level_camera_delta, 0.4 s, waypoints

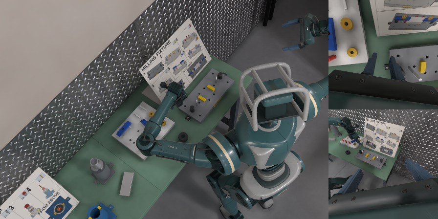R 407 1320 1080, -83 52 19, 10 -21 97, 110. L -127 1623 927, -9 98 15, 84 0 54, 32. Base. Camera 1721, -10 87 48, 99 11 0

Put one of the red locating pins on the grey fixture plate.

R500500500500500500500 L399504378483522491500 B500500500
